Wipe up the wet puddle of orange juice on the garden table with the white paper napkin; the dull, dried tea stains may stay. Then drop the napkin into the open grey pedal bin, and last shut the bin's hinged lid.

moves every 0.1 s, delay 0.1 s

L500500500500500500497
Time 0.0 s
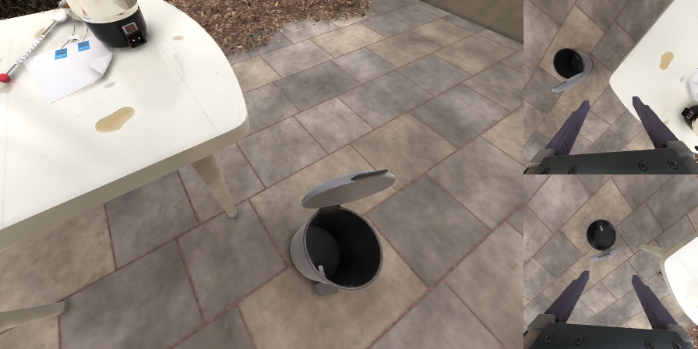C562 R553499293500600500403500526080e582459250 L490506312500600500403500525080e440454289

L492504502501497500500
L478510506503493501493
L464517511505489502500
L454521514507485502496
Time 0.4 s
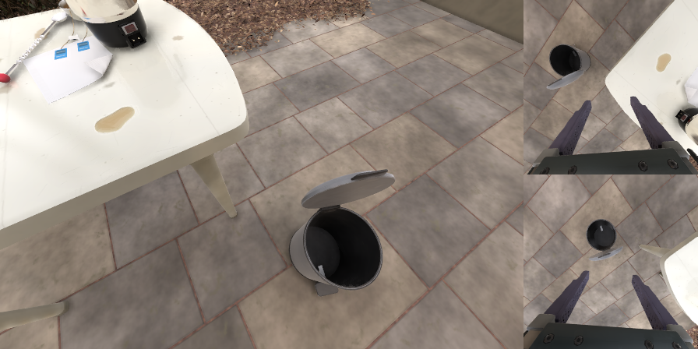C562 R553499293500600500403499526080e582459250 L482510315498600504401498516073e434456288

L449523515508483502500
L447524515509482502496
L448524516509482502500
L447524516508482503495
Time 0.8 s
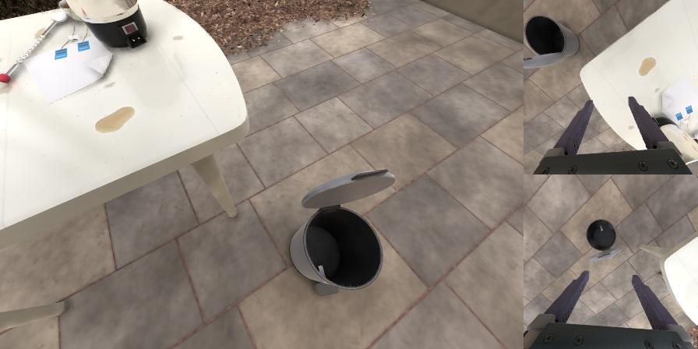C562 R553499293499600500403499526080e582459250 L464518320495599513400495494065e422459284

L447523516508482503500e474505484
L448523515509482503496
L447523515509482502500
L447523515509482502496
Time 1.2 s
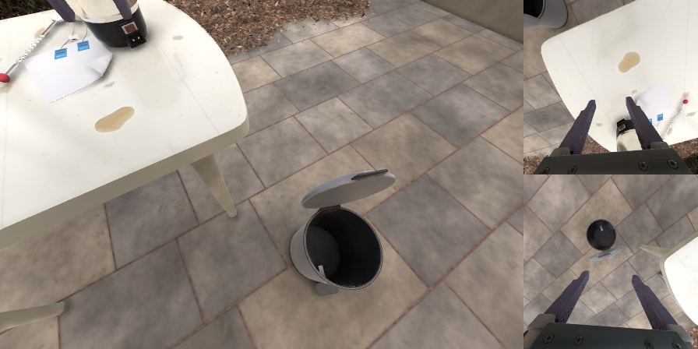C562 R553499293499600500403499526080e582458250 L442527327486596522405494469056e410462277

L447523515508483503500
L446524515509482503496
L448523515509483503500
L449522514508483502500
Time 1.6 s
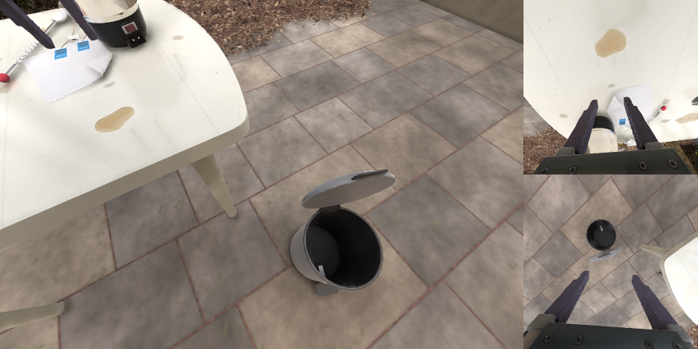C562 R553499293499600500403499526080e582458250 L418538333475592530418496443048e404467271

L455519513507486502500
L464515510506489502500
L478509506504493501500
L491504503502496500497
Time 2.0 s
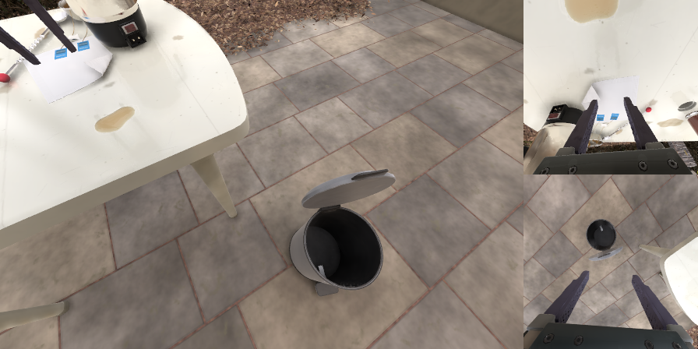C562 R553499293500600500403499526080e582458250 L403545337468589532428500430048e403470270

L499501501501499500497
L501500501500500500497
hold
L500499500
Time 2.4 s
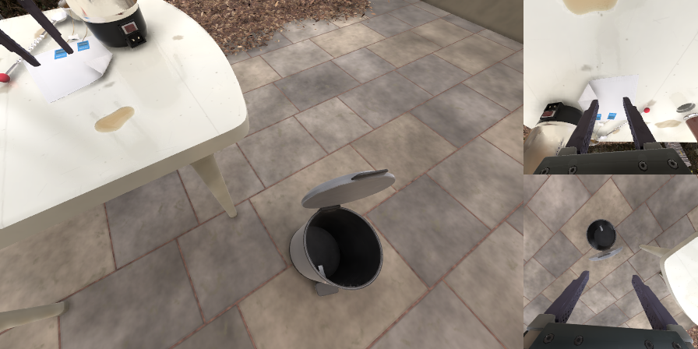C562 R553499293500600500403499526080e582458250 L403545338468589532429500430045e403470270

hold
hold
L499502501
L496509505
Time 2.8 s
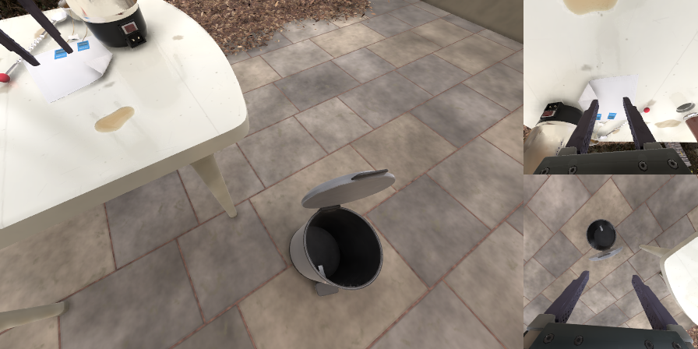C562 R553499293500600500403499526080e582458250 L402545338468589532429500430045e403470270

L493517508e510505509
L492522510
L491521511
L493518507
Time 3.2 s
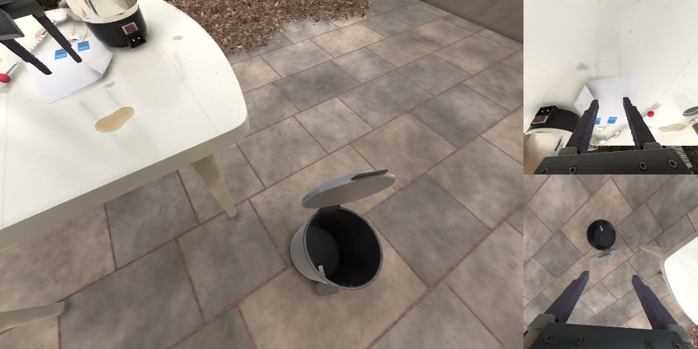C562 R553499293500600500403500526080e582459250 L399553341468589532429500430045e408474274

L496515504
L498512502
L499510502
L500506501
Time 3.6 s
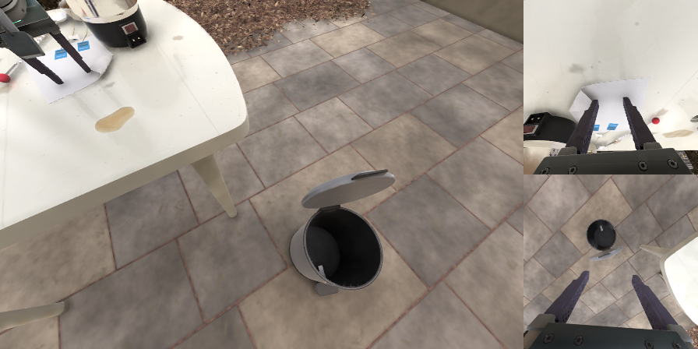C562 R553499293500600500403500526080e582459250 L398558342468589532429500430045e411476275

hold
hold
hold
L501502499500500500490
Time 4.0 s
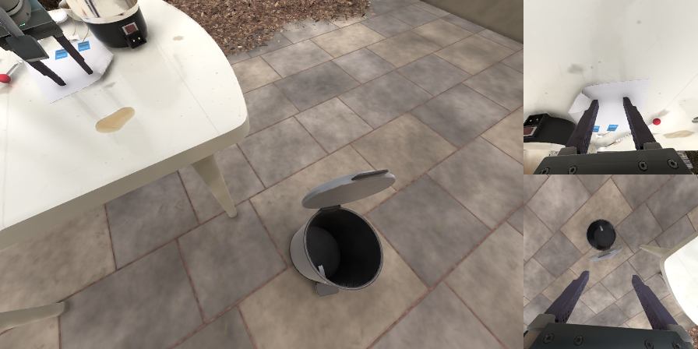C562 R553499293499600500403499526080e582459249 L398558343468589532429500430045e412477275

L501502499500500500490
L501502499500500500490
hold
L500502499500500500490
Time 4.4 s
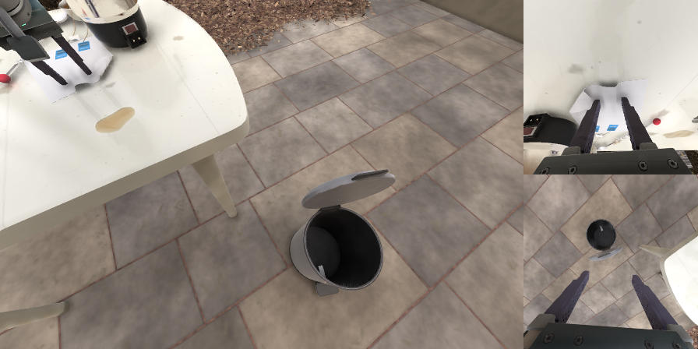C562 R553499293499600500403499526080e582459249 L398558343468589532429500429035e412477275

L500502499500500500490
L501502499500500500490
L501502499500500499490
L501502498500500499490
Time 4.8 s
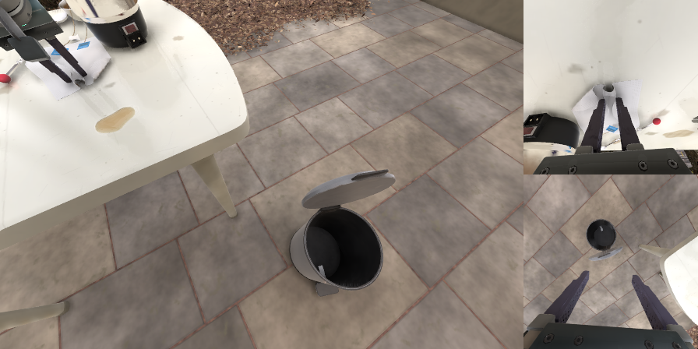C562 R553499293499600500403499526080e582459249 L398558343468589533429500429016e412477275

L500502498499500500492
hold
L501502499500500500495
hold
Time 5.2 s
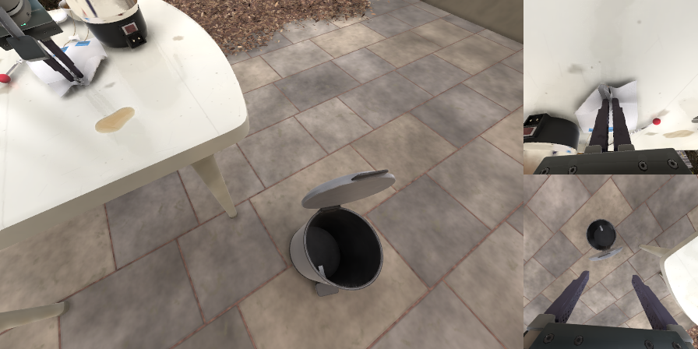C562 R553499293500600500403499526080e582459249 L398558343468589532429500429003e412477275

hold
L501501498
L503492496
L505483494
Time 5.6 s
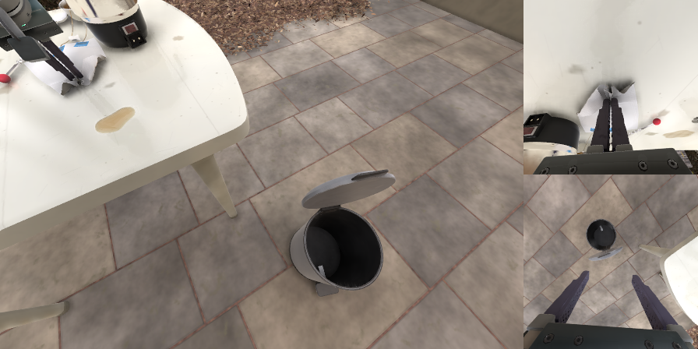C562 R553499293500600500403499526080e582459250 L399557342468589533429500430003e411476275

L510478490499500499500
L516480485497500498500
L525486477495500496500
L533493470494500494500
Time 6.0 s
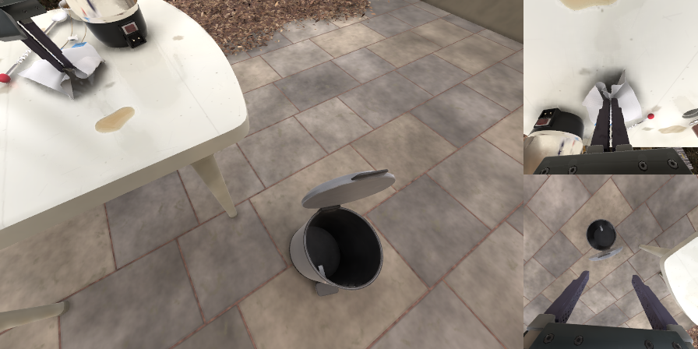C562 R553499293499600500403499526080e582459250 L405550336470591530429500430003e405471271

L538497466493500493500
L540498464492500492500
L539498464492500492500
L536498466492500493500e498495499
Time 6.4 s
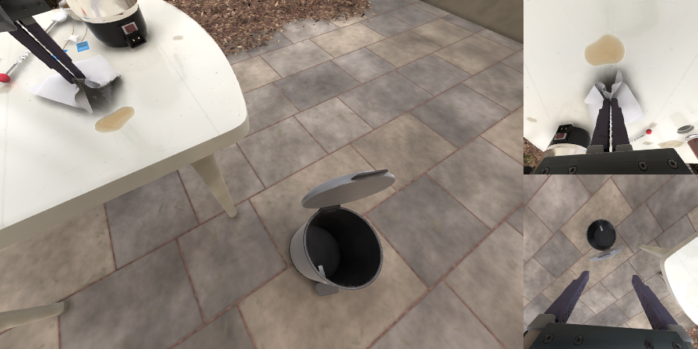C562 R553499293500600500403499526080e582459250 L420548323479595521429500430003e402470268

L530498472494499494500
L522499480495499496500
L512500489
hold
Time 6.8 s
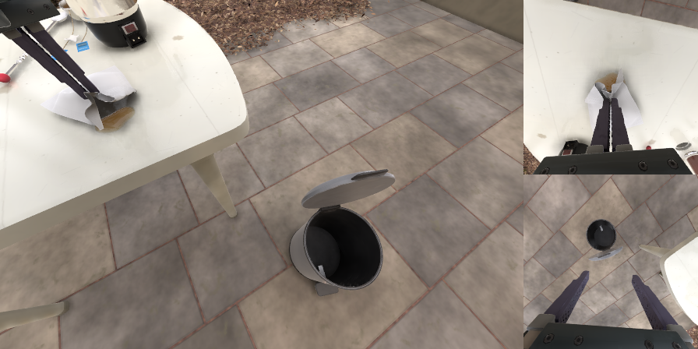C562 R553499293500600500403500526080e582459250 L429547314484598515429500429003e402469268

L501500500
L500500500500500499500
hold
hold
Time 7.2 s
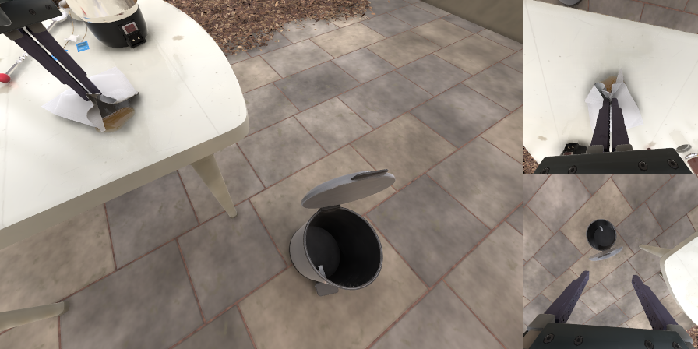C562 R553499293500600500403499526080e582459250 L430547314485598515429500429003e402469268

hold
L508508492499500499500
L516515484497500498500
L521520479497501497500
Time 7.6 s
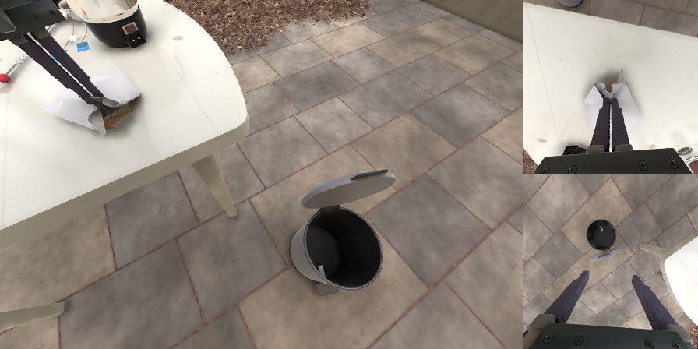C562 R553499293500600500403499526080e582459250 L433550311487598513429500429003e402470269

L520520480497500496500
L515518483498500497500
L509515486
L501510487
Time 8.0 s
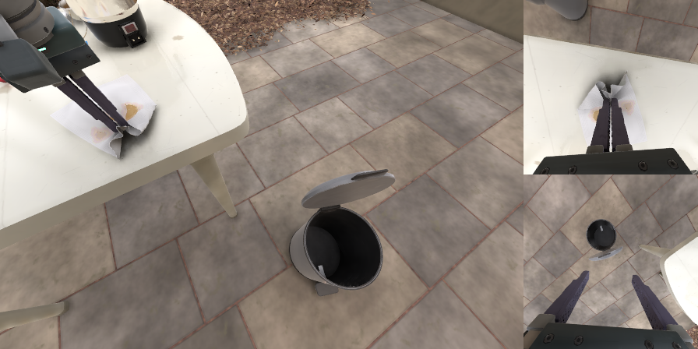C562 R553499293500600500403500526080e582459250 L439558304490599510429500429003e404473270

L495504486
L496501490499500500500
L501502495
L509502503
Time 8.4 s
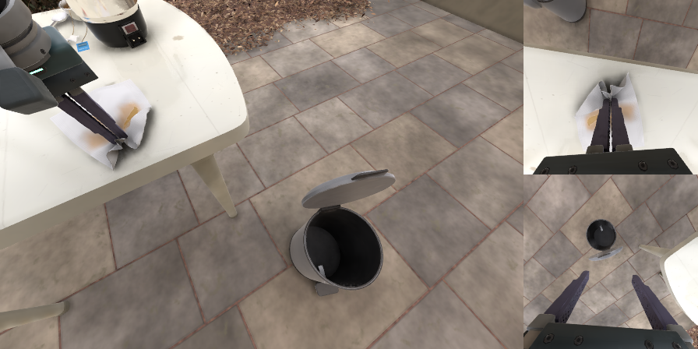C562 R553499293499600500403499526080e582459250 L438558301490599510429500430003e402473268

L514501507
L517501511
L516501511
L511501506
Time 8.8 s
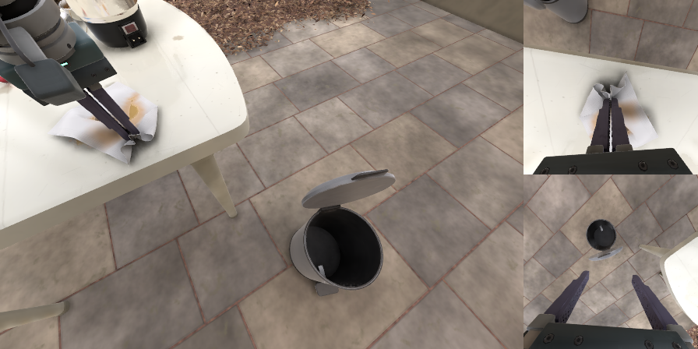C562 R553499293500600500403499526080e582459250 L443559303490599510429500429003e406475271

L505501498
L498501491
L492501486
L488501484
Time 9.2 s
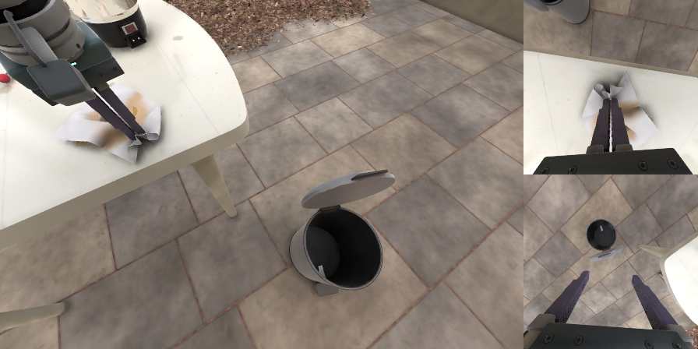C562 R553499293500600500403499526080e582459249 L444558302490599510429500430003e406475271

L488501484
L494501488
L501501494
L508501502
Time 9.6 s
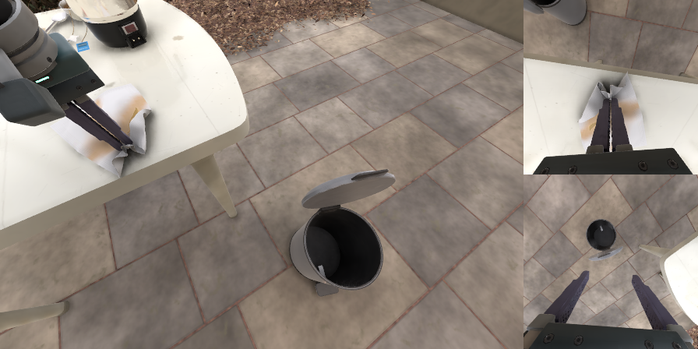C562 R553499293499600500403499526080e582459250 L441558297490599510429500430003e403474268

L513501508
L516501512e514502513
L516501512e514501513
L512501506
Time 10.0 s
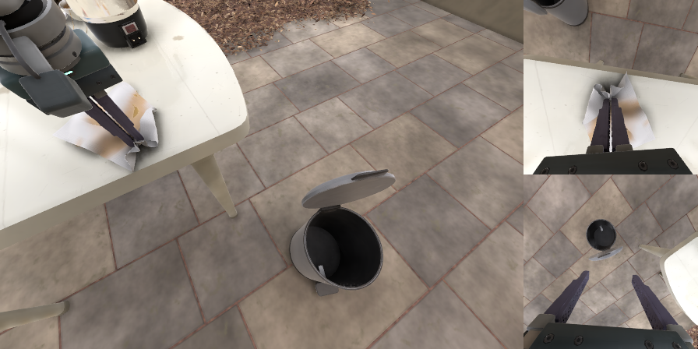C562 R553499293500600500403499526080e582459250 L447559301490599510429500430003e408475273

L506501499
L498501491
L493501487
L493501490
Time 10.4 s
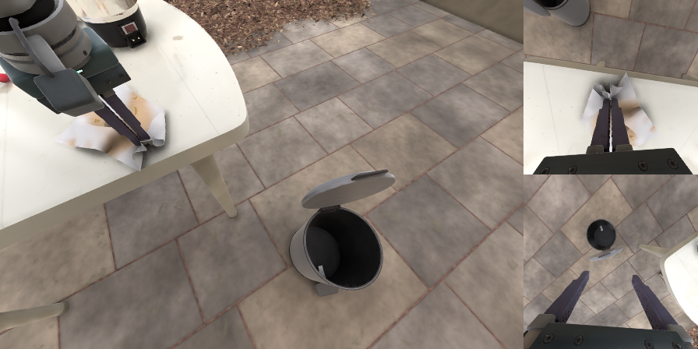C562 R553499293500600500403499526080e582458250 L447558299490599510429500430003e407475272

hold
hold
hold
L488502494502500502500
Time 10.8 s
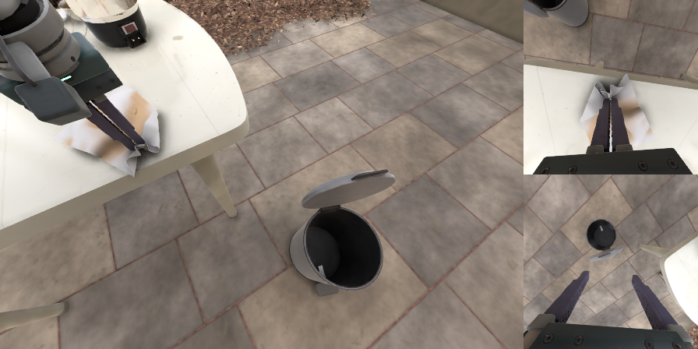C562 R553499293500600500403499526080e582458249 L446558298490599510429500430003e406475271

L477502489504500504500
L468502489504500504500
L468502495502500503500
L469502505
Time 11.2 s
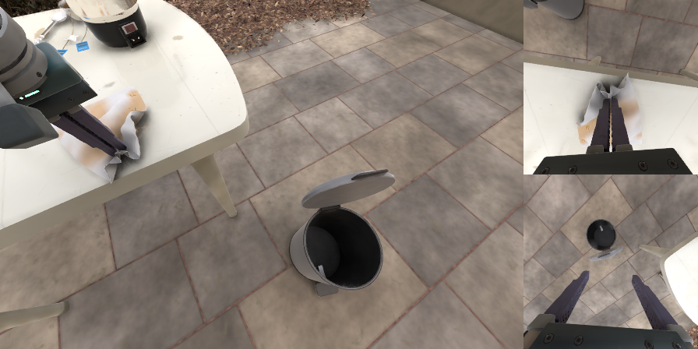C562 R553499293499600500403499526080e582458250 L436558295487598515429501430003e400473265

L471502514
L477502523
L485502529
L494502532
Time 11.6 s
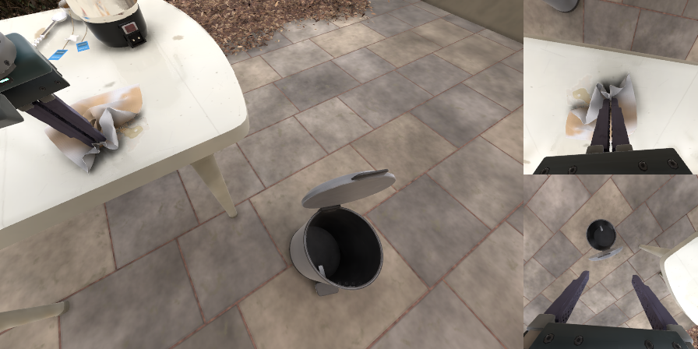C562 R553499293499600500403499526080e582459250 L428558302486598514429500430003e399471264

L501502534
L507502533
L513502532e521504521
L519502528
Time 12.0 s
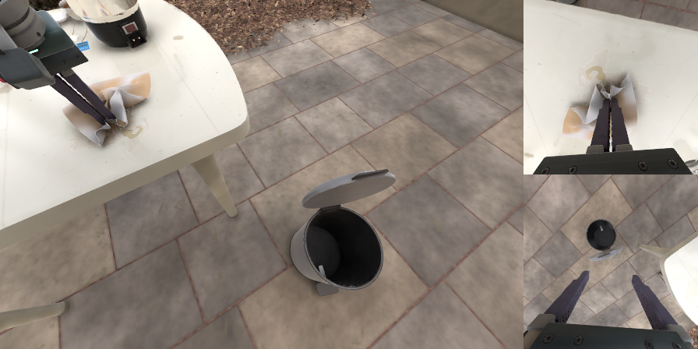C562 R553499293499600500403499526080e582458250 L430559314485598514429500429003e405473271

L523502524501500500500
L525502513
L524502502
L515502487
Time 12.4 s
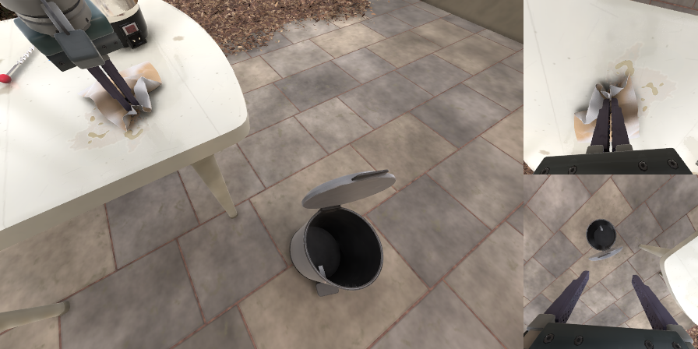C562 R553499293500600500403499526080e582459249 L438559321485598515429500429003e411475276

L504502476
L491502470
L483502470
L478502473
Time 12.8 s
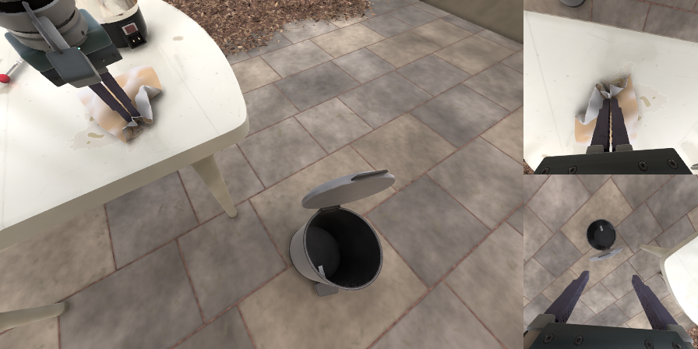C562 R553499293500600500403499526080e582459249 L437559311486598516429501430003e406474271

L475502477
L472502482
L470502488
L475502500
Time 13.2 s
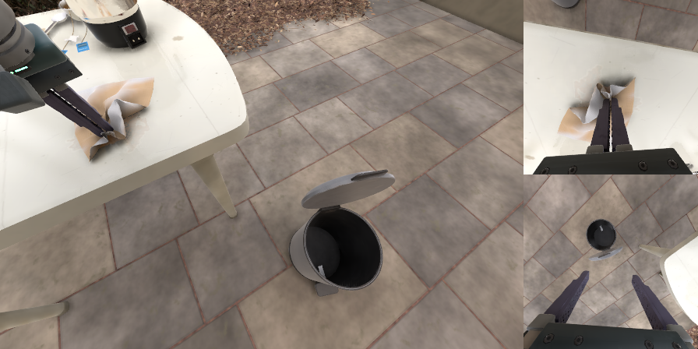C562 R553499293499600500403499526080e582459249 L427559304486598516429501430003e399471264

L482502512
L495502522
L506502527
L516502528
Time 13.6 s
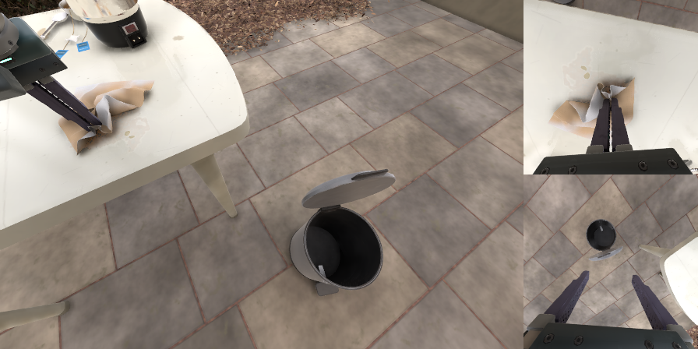C562 R553499293499600500403499526080e582459250 L424559311485598514429500429003e401472266

L522502527e522505522
L526502523
L528502519
L529502510
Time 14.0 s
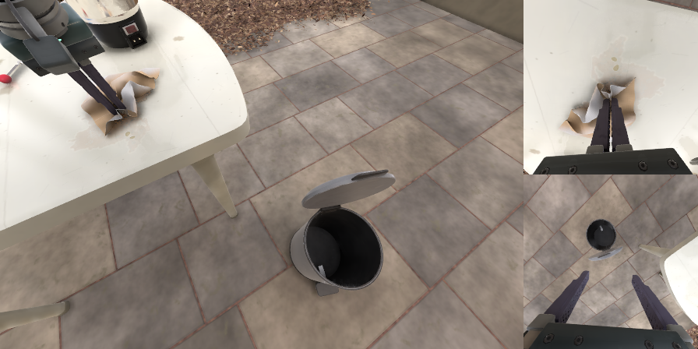C562 R553499293500600500403499526080e582459249 L432559319485598515429499429003e407474273

L527502500
L517502487
L505502476
L492502470
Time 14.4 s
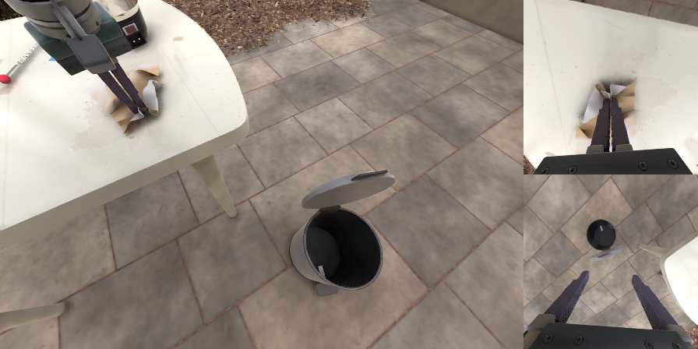C562 R553499293500600500403500526080e582459249 L440559317485598516429501430003e411475275

L484502470
L478502473
L475502477
L471502481
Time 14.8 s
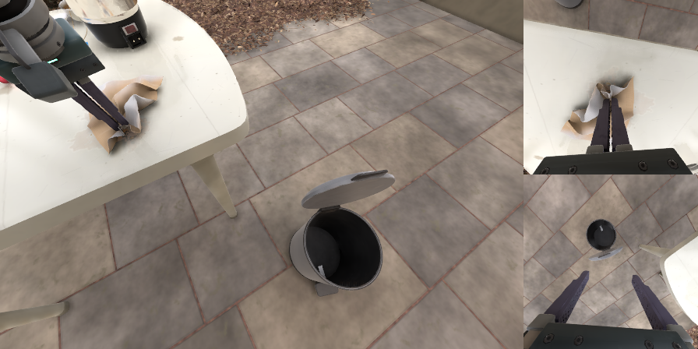C562 R553499293499600500403499526080e582459249 L433559307486598516429501430003e402473268

L470502487
L474502499
L482502511
L494502522
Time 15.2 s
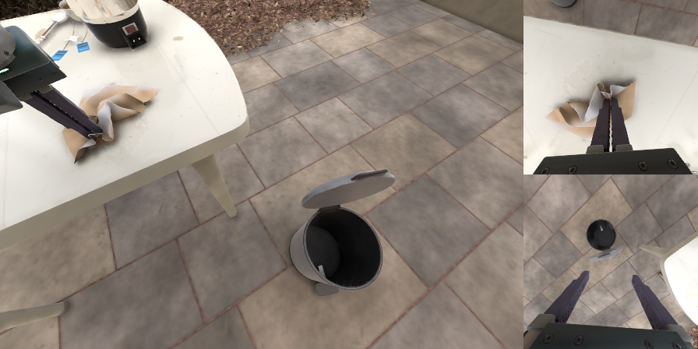C562 R553499293499600500403499526080e582459250 L424559305486598515429501430003e398471263

L505502528
L515502529e519506521
L521502528e522504523
L524502526
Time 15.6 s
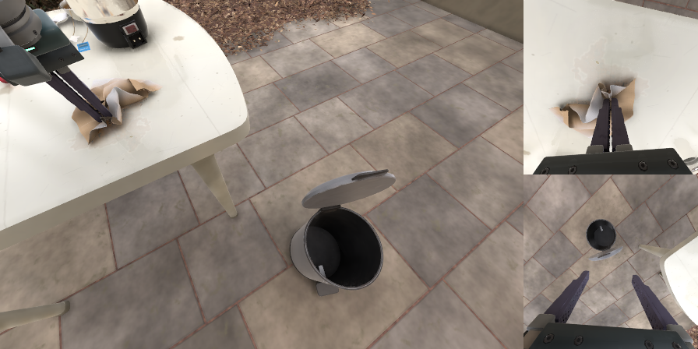C562 R553499293500600500403499526080e582459250 L428559316485598514429499429003e405473271

L525501525
L523494522
L519485518
L518473515500502500500
